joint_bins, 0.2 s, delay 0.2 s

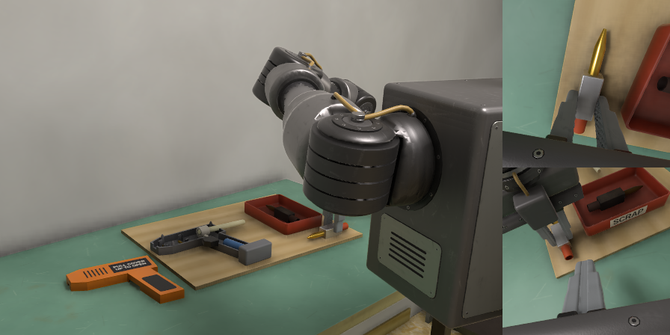R joints 86 40 -96 86 -42 30 -124, 595 -144 89, 1 76 -65, 100 -1 0, 0. L joints 98 -12 -113 65 -70 17 92, 552 -43 33, 0 0 -100, 97 24 0, 21. Torso joints 659. Base. Camera -499 655 548, 87 -40 -30, -41 -91 3

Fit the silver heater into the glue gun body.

128 128 128 128 128 128 128 0 135 131 133 133 123 131 129 0 128 128 128 128
